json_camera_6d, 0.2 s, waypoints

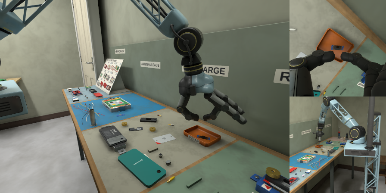R 206 84 558, 25 92 30, 88 -8 -47, 13, tips 0 -19 158, 30 124 157, 0 17 160, -30 125 157. Camera 316, -4 -96 -28
{"arm": {"position": [0.206, 0.084, 0.558], "rotation": [0.412, -0.382, 0.827, 0.876, -0.082, -0.475], "gripper": 0.013, "thumb": [0.000, -0.019, 0.158], "index": [0.030, 0.124, 0.157], "middle": [0.000, 0.017, 0.160], "ring": [-0.030, 0.125, 0.157]}}

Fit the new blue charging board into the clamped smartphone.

{"arm": {"position": [0.169, 0.048, 0.573], "rotation": [0.302, -0.409, 0.861, 0.892, -0.197, -0.406], "gripper": 0.012, "thumb": [0.000, -0.020, 0.158], "index": [0.030, 0.124, 0.157], "middle": [0.000, 0.016, 0.160], "ring": [-0.030, 0.125, 0.157]}}
